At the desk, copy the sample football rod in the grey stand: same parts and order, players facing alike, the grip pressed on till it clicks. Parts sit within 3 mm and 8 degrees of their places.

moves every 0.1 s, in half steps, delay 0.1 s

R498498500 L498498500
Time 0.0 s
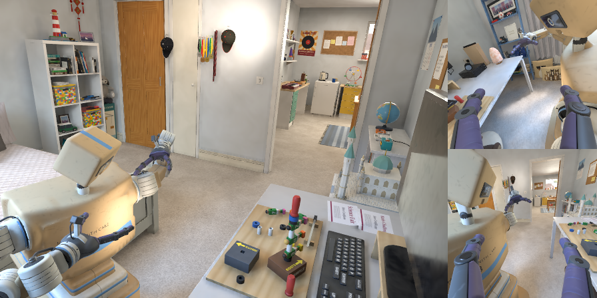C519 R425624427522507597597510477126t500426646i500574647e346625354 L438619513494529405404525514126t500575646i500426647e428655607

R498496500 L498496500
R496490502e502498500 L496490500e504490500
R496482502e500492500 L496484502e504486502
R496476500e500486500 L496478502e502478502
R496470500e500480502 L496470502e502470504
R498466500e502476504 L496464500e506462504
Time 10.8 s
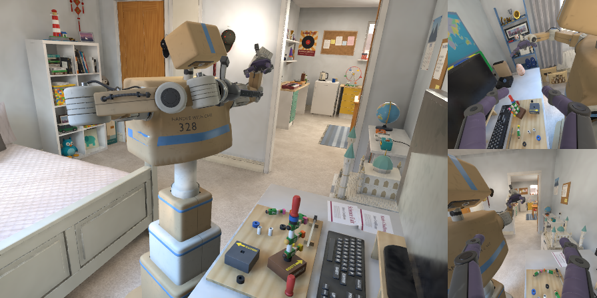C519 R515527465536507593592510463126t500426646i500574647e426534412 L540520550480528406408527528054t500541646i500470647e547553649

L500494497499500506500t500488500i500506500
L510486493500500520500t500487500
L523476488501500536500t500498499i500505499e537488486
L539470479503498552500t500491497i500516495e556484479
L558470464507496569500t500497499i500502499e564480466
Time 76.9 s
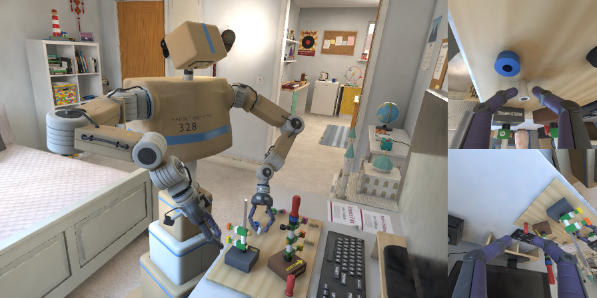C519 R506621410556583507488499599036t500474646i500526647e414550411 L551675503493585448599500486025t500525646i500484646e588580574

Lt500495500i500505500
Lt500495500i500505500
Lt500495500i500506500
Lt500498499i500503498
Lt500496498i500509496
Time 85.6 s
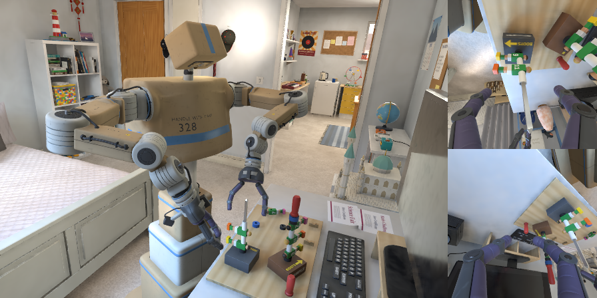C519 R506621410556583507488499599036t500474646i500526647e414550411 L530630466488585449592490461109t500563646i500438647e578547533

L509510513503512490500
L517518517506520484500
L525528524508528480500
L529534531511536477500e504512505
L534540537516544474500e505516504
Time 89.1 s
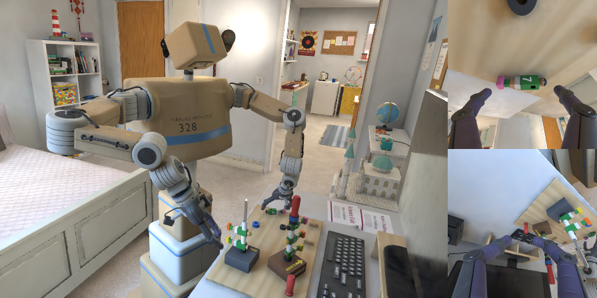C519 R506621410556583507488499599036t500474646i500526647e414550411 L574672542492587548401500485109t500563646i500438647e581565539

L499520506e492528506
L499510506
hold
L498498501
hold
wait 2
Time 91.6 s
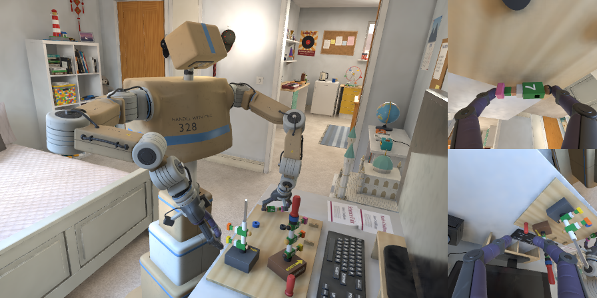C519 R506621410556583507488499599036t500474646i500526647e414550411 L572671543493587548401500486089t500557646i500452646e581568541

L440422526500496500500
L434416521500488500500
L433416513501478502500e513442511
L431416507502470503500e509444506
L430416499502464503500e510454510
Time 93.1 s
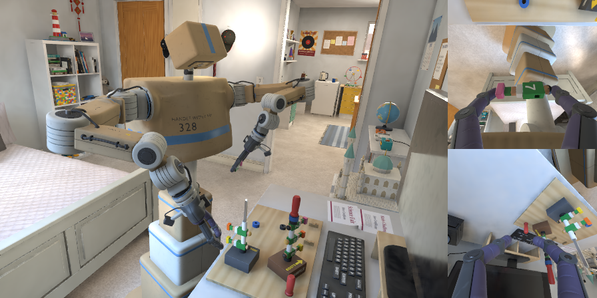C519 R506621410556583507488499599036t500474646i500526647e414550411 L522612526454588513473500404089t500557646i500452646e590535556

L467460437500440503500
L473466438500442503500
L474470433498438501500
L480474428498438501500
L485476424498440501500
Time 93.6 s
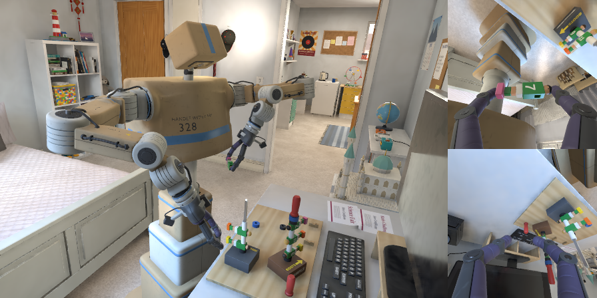C519 R506621410556583507488499599036t500474646i500526647e414550411 L516604508453587489523500403089t500557646i500452646e589533554

L492482420498440501500
L500490414498440501500
L510498407497442500500
L520506404497446500500
L531514409497450500500e474504460
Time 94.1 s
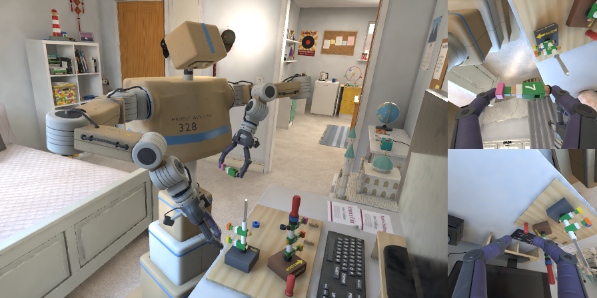C519 R506621410556583507488499599036t500474646i500526647e414550411 L516602484465587466570500429089t500557646i500452646e583531542

L540522415497460500500
L543524430497472500500
L538522453499484498500
L527514473
L513506491
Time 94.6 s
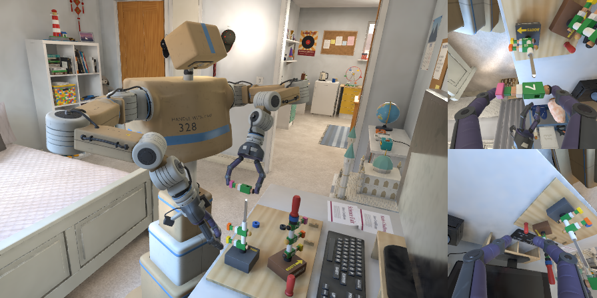C519 R506621410556583507488499599036t500474646i500526647e414550411 L525608464475587457587500450089t500557646i500452646e578535534

hold
hold
hold
L492504506
L486510508
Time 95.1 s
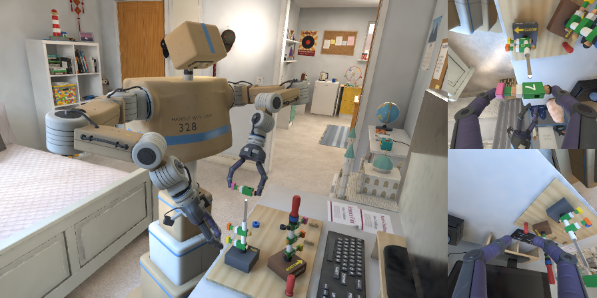C519 R506621410556583507488499599036t500474646i500526647e414550411 L526608463476587457587499450089t500557646i500452646e578536534

L490514507
L496518505
L498520504
L501522504
L502532503
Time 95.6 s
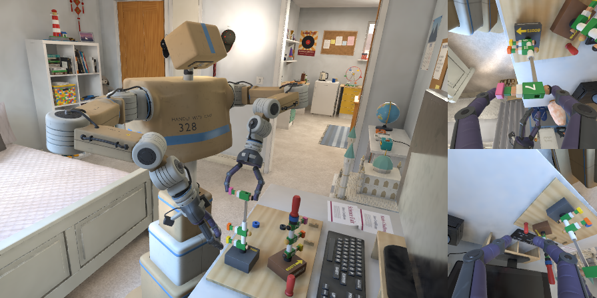C519 R506621410556583507488499599036t500474646i500526647e414550411 L524614464476587457587499450089t500557646i500452646e577539533

L502546503
L501564502
L501574502
L502564503
L502544503
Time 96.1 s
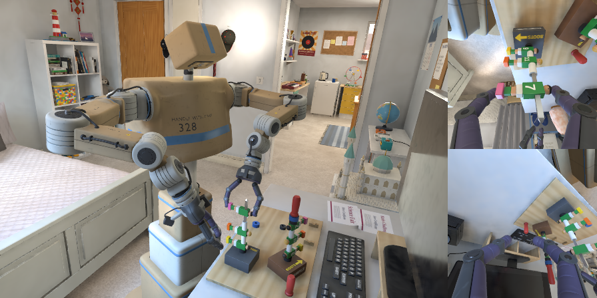C519 R506621410556583507488499599036t500474646i500526647e414550411 L525630464476587457587500450089t500557646i500452646e577549532

L501522504
hold
hold
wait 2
Lt500488501i500516499
Lt500499500i500502500
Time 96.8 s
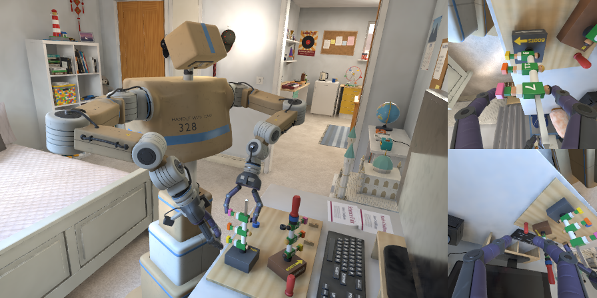C519 R506621410556583507488499599036t500474646i500526647e414550411 L525634464476587457587499450091t500558646i500450646e577554532

L500496503t500502500i500498500
Lt500504500i500496500
Lt500505500i500492500
Lt500502500
Lt500497500
Li500499500
Lt500496500
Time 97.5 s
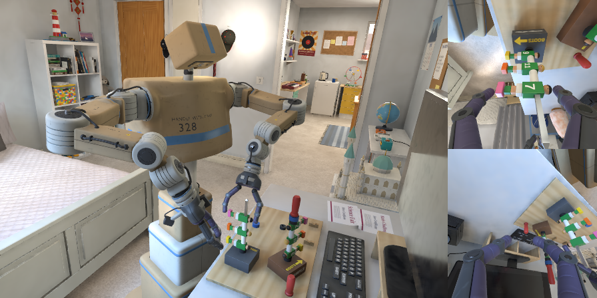C519 R506621410556583507488499599036t500474646i500526647e414550411 L525634464476587457587499450101t500560646i500443646e577554532

Lt500498500
L502488506e504486502
L505470514
L511452519
L518440522
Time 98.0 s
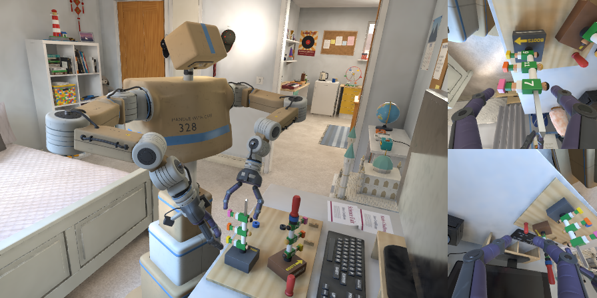C519 R506621410556583507488499599036t500474646i500526647e414550411 L526630465476587457587499450099t500558646i500443646e578551532

L534440517501496502500
L563452506503490500500
L586472507504480499500
L592496522506468498500
L588516540506460498500
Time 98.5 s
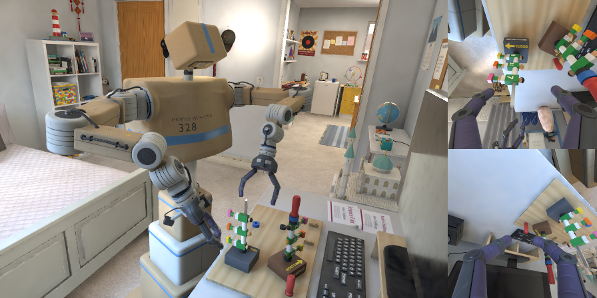C519 R506621410556583507488499599036t500474646i500526647e414550411 L541619468481588456592500461098t500558646i500443646e584543541

L583532554504456499500e527514547
L576542558503456498500e524518547
L570546560500456497500e522522548
L563552563500456497500e519534548
L555556566499456498500e515540548
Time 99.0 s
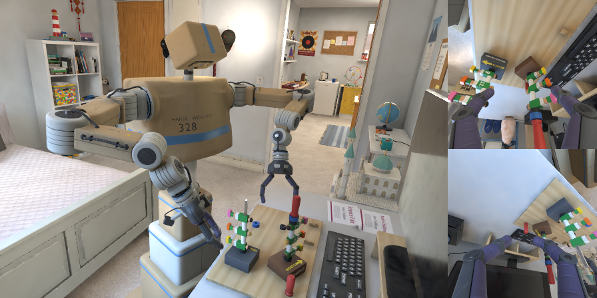C519 R506621410556583507488499599036t500474646i500526647e414550411 L563630482500589455600500500098t500558646i500443646e591546554

L552560569498456497500
L546564571496458498500
L537568569494460499500
L529570571493460497500
L517570569492464496500
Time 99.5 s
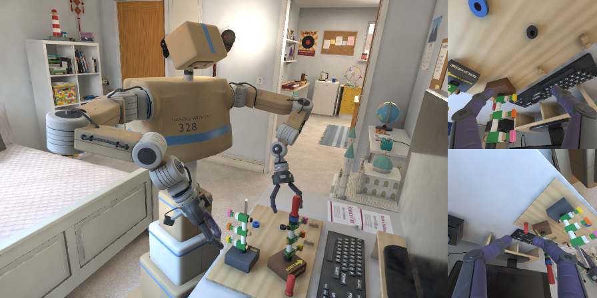C519 R506621410556583507488499599036t500474646i500526647e414550411 L576648500519588456592499539098t500558646i500443646e594559569

L506574567490466497500e489556550
L496570560492474499500
L485554545494484499500
L484534529496492498500
L489516513
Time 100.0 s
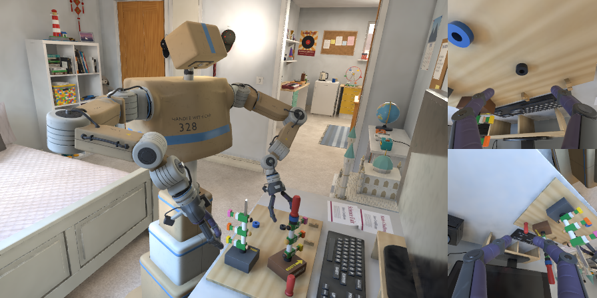C519 R506621410556583507488499599036t500474646i500526647e414550411 L577665516531585458580500560098t500558646i500443646e591572581

L495502504
L498496501500500500500
hold
hold
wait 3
L497498500
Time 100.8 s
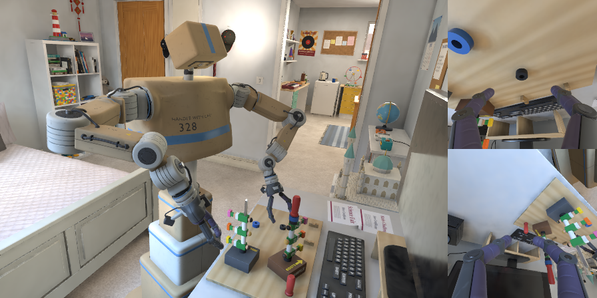C519 R506621410556583507488499599036t500474646i500526647e414550411 L576666516532585458580500561098t500558646i500443646e591574582

hold
hold
hold
L502512499t500490500i500511500
L505528496t500489500i500513500
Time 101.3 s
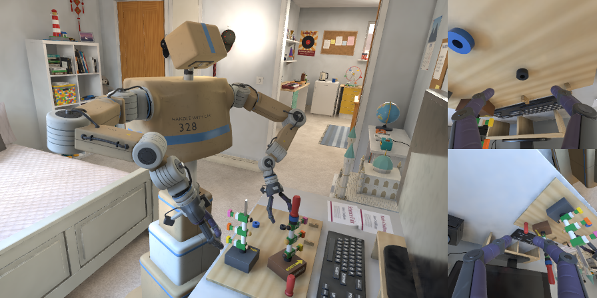C519 R506621410556583507488499599036t500474646i500526647e414550411 L576667516532585458580500561098t500558646i500443646e591574581

L505536496t500490500i500512500
L503536498t500494500i500512500
L503528498t500496500i500512500
L500520500t500496500i500512500e497508485
Lt500494500i500511500
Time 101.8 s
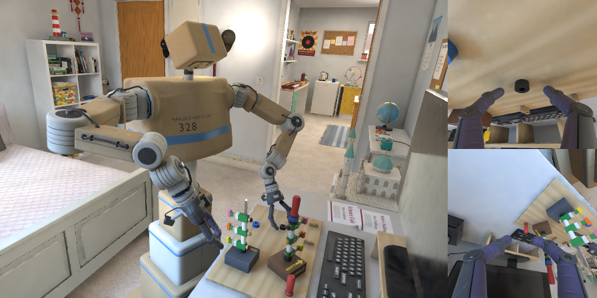C519 R506621410555583507488499599036t500474646i500526647e414550411 L577676515532585458580500560065t500544646i500462646e589579579

L500500500t500489500i500505500
Lt500488500i500505500
Lt500499500
Lt500496499i500512498
Lt500495500i500505500
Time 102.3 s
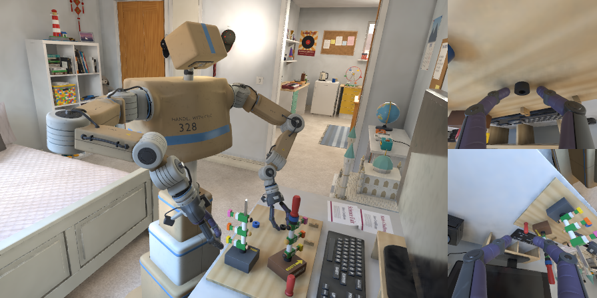C519 R506621410556583507488499599036t500474646i500526647e414550411 L577677514532585458580500561046t500534646i500471647e589579577

Lt500495500i500504500
Lt500496500i500503501
Lt500495500
Li500504500
Lt500496500i500505500
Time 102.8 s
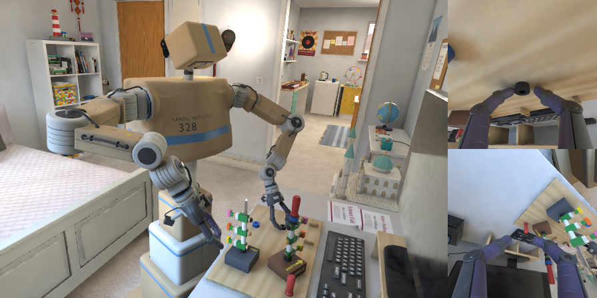C519 R506621410556583507488499599036t500474646i500526647e414550411 L577677514532585458580500561031t500526646i500479647e589579577

Lt500496500i500505500
Lt500496500i500505500
Lt500496500i500505500
Lt500498499i500505498
L500498503t500494498i500511496
Lt500490496i500516493
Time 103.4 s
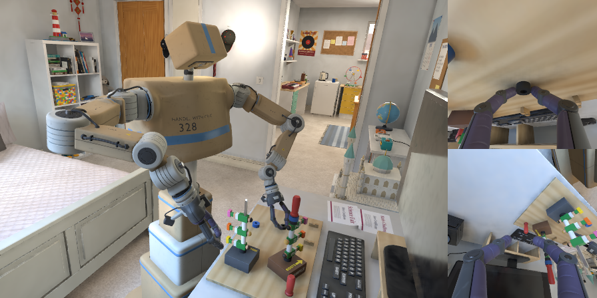C519 R506621410556583507488499599036t500474646i500526647e414550411 L577677514532585458580500561023t500523646i500483647e589579577

L500492503
L502472499t500488496i500515494
L509448491
L516426478
L517410466500504500500e516452488
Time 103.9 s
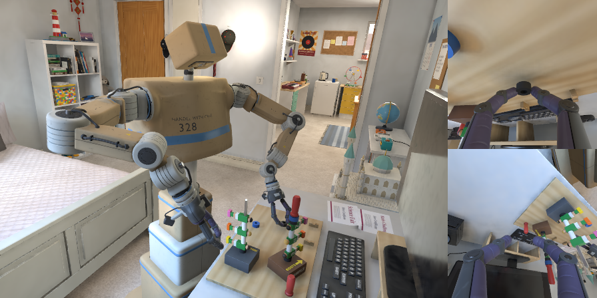C519 R506621410556583507488499599036t500474646i500526647e414550411 L579669513532585458580500560020t500522645i500485646e591574579

L516404457500510500500e517444476
L509402451502516499500e515442467
L498400445502522499500e512438459
L488404442502526499500
L480408441502528499500
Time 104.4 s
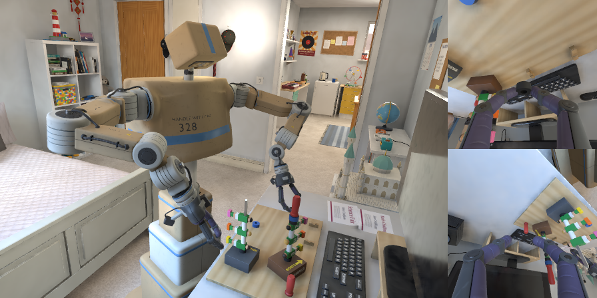C519 R506621410555583507488499599036t500474646i500526647e414550411 L581646501527584454586500551020t500522645i500485646e594562574

L471412439503530500500
L462414436501534502500
L453420435500538500500
L444428436500540500500
L437432437500540500500e482456444
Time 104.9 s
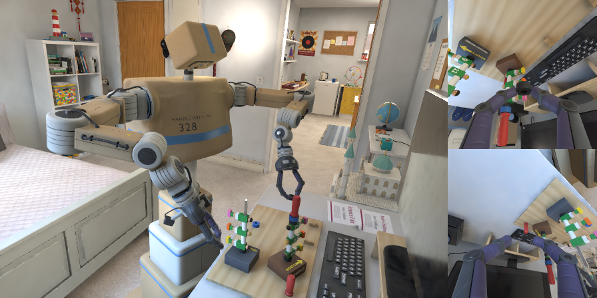C519 R506621410555583507488499599036t500474646i500526647e414550411 L570621482510585448598500518020t500522645i500485646e593546560

L431440439500542500500
L425448443500542500500
L415458447500542500500
L410470454500540500500
L404486463498536501500
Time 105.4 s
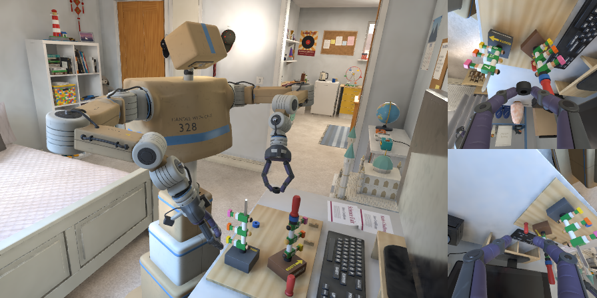C519 R506621410556583507488499599036t500474646i500526647e414550411 L552609467492585448599500484020t500522645i500485646e587539547

L406500476498528501500
L424508490498518501500e471500459
L448510500500510500500e481502474
L476506505500504500500
hold
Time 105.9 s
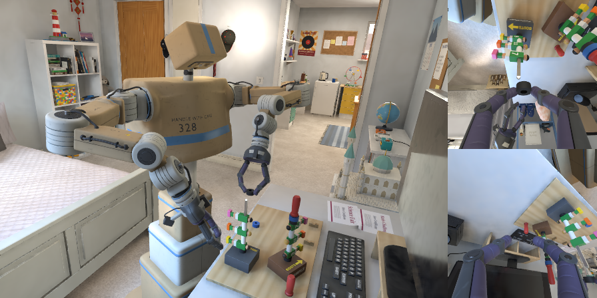C519 R506621410556583507488499599036t500474646i500526647e414550411 L530609461480585451592500462020t500522645i500485646e579538535

hold
hold
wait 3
L499498506
hold
L501496504
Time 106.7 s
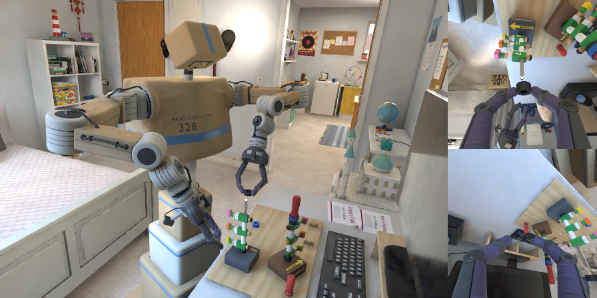C519 R506621410556583507488499599036t500474646i500526647e414550411 L529609461480585451592500461020t500522645i500485646e579539535

hold
hold
L497504502
L496512501
L496516501
L498518501
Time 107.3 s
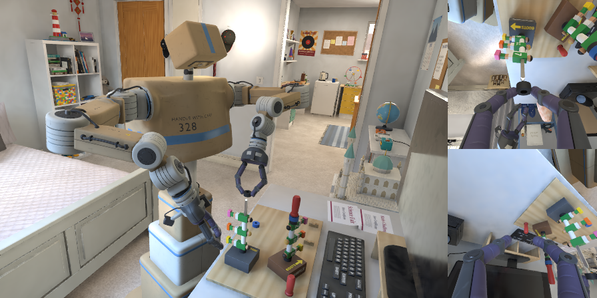C519 R506621410556583507488499599036t500474646i500526647e414550411 L529611461480585451592500461020t500522645i500485646e579540534

L500520503
L501524504
L501536504
L501552502
L501556502
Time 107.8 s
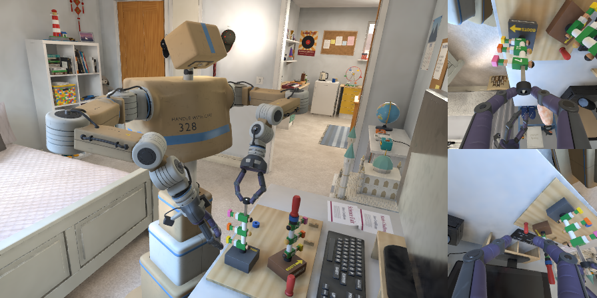C519 R506621410556583507488499599036t500474646i500526647e414549411 L529618461480585451592500461020t500522645i500485646e579545533

L502548503
L501530504
L501510504
hold
hold
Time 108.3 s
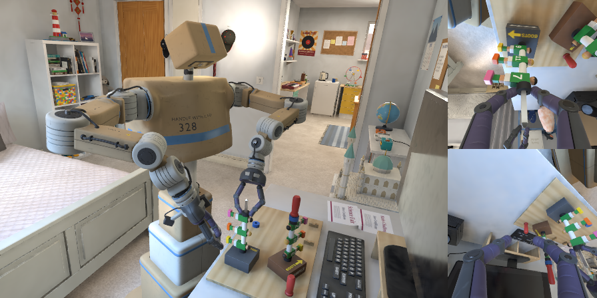C519 R506621410556583507488499599036t500474646i500526647e414550411 L529629460480585451592500461020t500522645i500485646e578553533

hold
Lt500491498i500512496
Lt500497499i500505499
Lt500501500i500499500
Lt500503500i500497500
Lt500505500i500495500
Lt500512500i500485500
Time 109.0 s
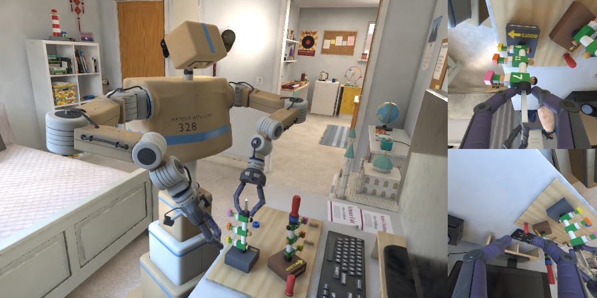C519 R506621410556583507488499599036t500474646i500526647e414550411 L529629461480585451592500461024t500524646i500483647e578553533

Lt500508500i500487500
Lt500503500
hold
Li500499500
hold
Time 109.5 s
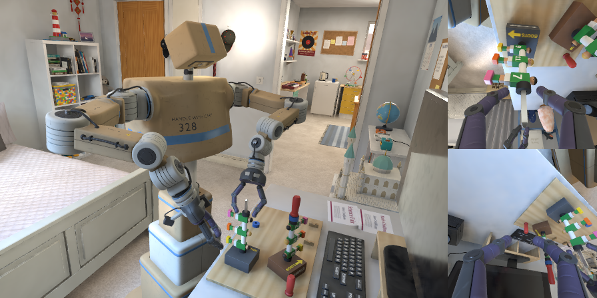C519 R506621410556583507488499599036t500474646i500526647e414550411 L529629461480585451592500461046t500532646i500469647e578553533

hold
L501494504
L504478512
L510458520
Re504498499 L518444524e518458522
L529436526
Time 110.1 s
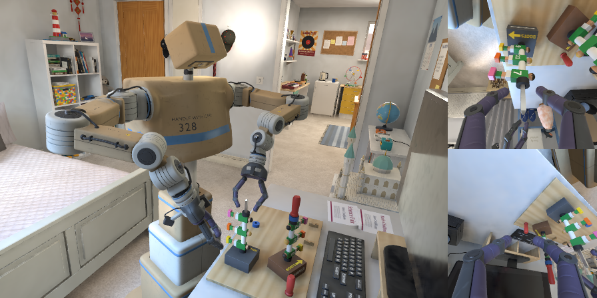C519 R506621410556583507488499599036t500474646i500526647e414550411 L531623463480585451592500461046t500532646i500469647e580550535

L556448534
L579470542
L584500555
L576526571
L560544580
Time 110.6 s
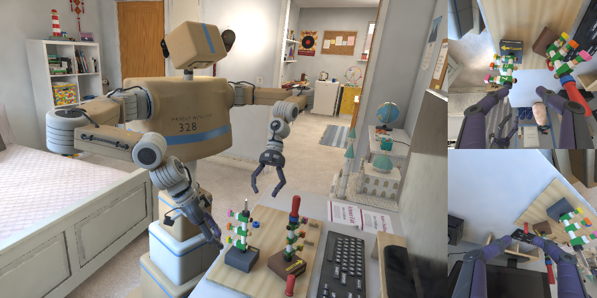C519 R506621410556583507488499599036t500474646i500526647e414549411 L548616474480585451592500461046t500532646i500469647e589544551

L548556584e523532587
L536566585
L525572583
L516578580
L507580579502500499500
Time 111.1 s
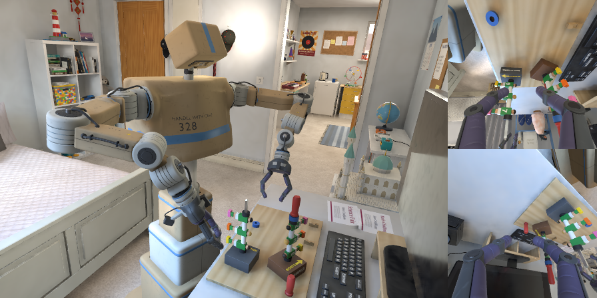C519 R506621410556583507488499599036t500474646i500526647e414549411 L559634496480585451592500461046t500532646i500469647e595553575

L496582574
L487584571
L474584563e487544534
L464580553
L460568536500500500500
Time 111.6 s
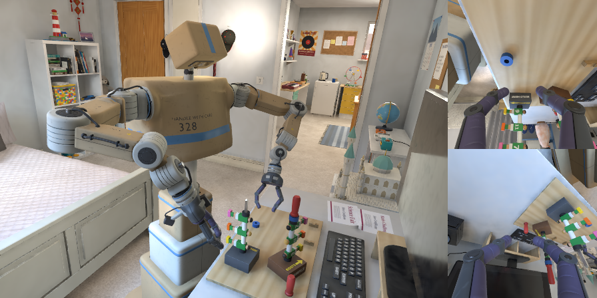C519 R506621411556583507488500599036t500474646i500526647e414549411 L556657514480586452592500461046t500532646i500469647e593566589

L460550524
L474526511
L489506505
hold
hold
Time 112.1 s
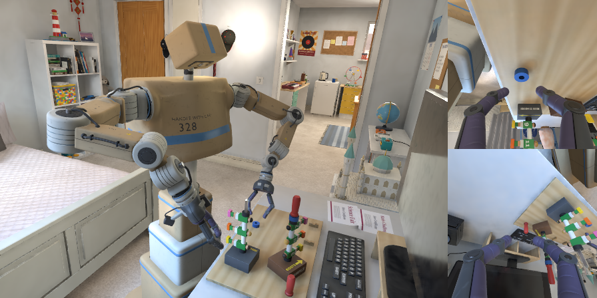C519 R506621410556583507488499599036t500474646i500526647e414549411 L549666519480586452592500461046t500532646i500469647e590574590

hold
hold
L499498498
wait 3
L498512497
L496526495
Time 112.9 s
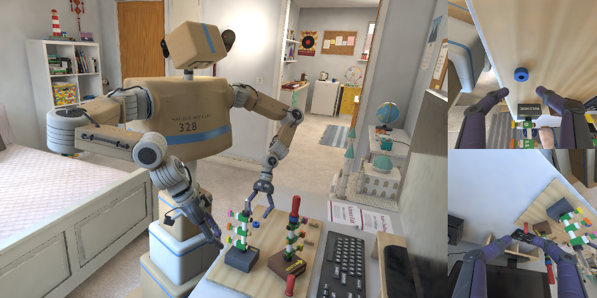C519 R506621410556583507488499599036t500474646i500526647e414549411 L549667518480586452592500461046t500532646i500469647e590575590

L495534496
L496536498
L496528498
L499520498
hold
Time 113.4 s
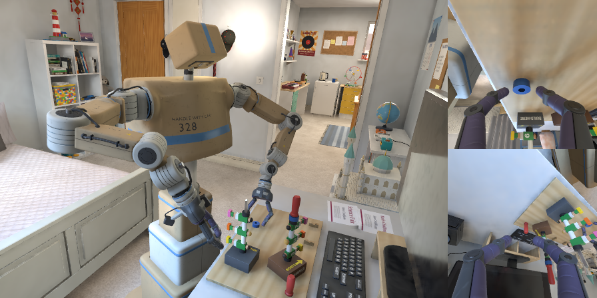C519 R506621410555583507488499599036t500474646i500526647e414549411 L549676517480586452592500461046t500532646i500469647e588579587

L498500501
hold
hold
Lt500495500i500505500
hold
Lt500495500i500505500
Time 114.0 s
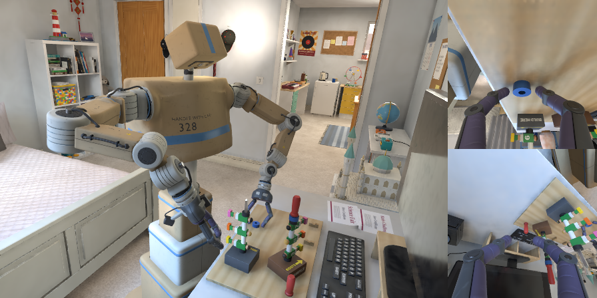C519 R506621410556583507488499599036t500474646i500526647e414549411 L549676517480586452592500461042t500529646i500471647e588580586

Lt500495500i500505500
Lt500495500i500505500
Lt500495500i500505500
Lt500495500i500505500
Lt500499500i500501500
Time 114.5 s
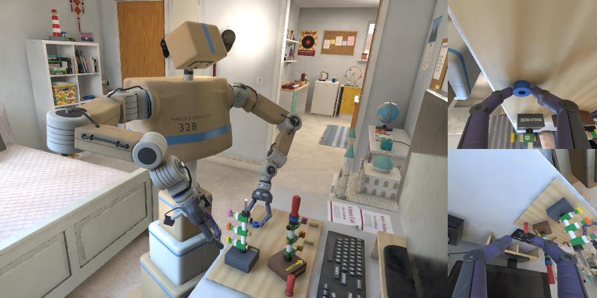C519 R506621410556583507488499599036t500474646i500526647e414549411 L549676517480586452592500461028t500522646i500478647e588580586

Lt500496499i500507498
Lt500492497i500513495
L500496500t500489496i500517494
L503478500
L508454497t500489496i500516495
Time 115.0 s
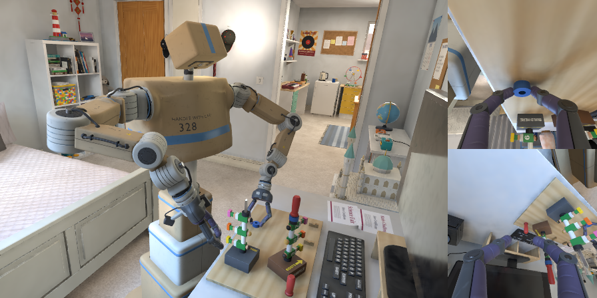C519 R506621410555583507488499599036t500474646i500526647e414549411 L549676517480586452592500461025t500521646i500479646e588580586

L520434490
L532420482e523442498
L532412472
L530406466
L522404459
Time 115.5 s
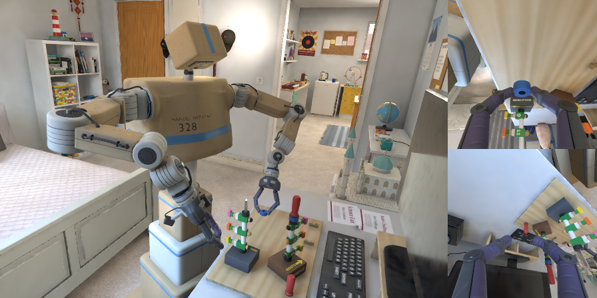C519 R506621410555583507488499599036t500474646i500526647e414549411 L556656512480585452592500461025t500521646i500479646e592569588

L517408456
L510410449
L502410444
L494412440
L489414437e497442428
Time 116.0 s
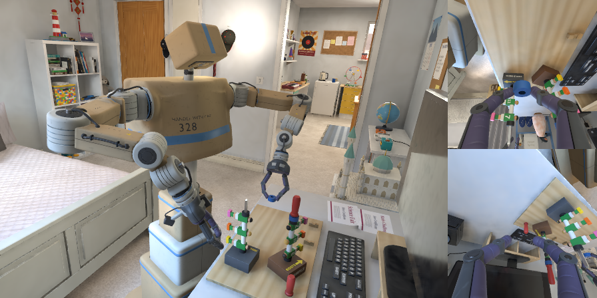C519 R506621410555583507488499599036t500474646i500526647e414549411 L559632498480585452592500461025t500521646i500479646e595555580

L481420432e494448426
L474426430e487452423
L464434430
L454442429
L443452428
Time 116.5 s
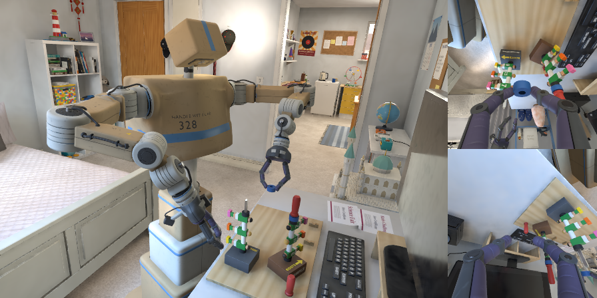C519 R506621410555583507488499599036t500474646i500526647e414548411 L552613479480586452592500461025t500521646i500479646e593542561

L435464431
L428482441
L425496450
R500496503 L439508470
L456510483e473502465
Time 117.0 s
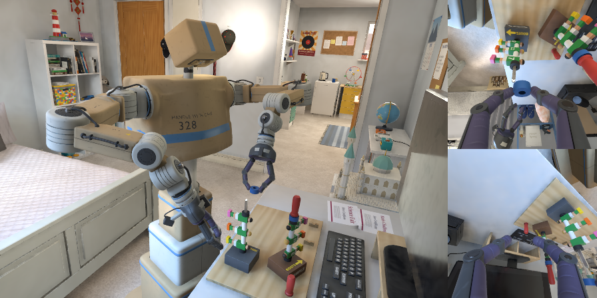C519 R506621410556583507488499599036t500474646i500526647e414548411 L534608462480586453592500461025t500521646i500479646e582537539

L478506496e486502483
Le494500495
L500496503
hold
L500498503
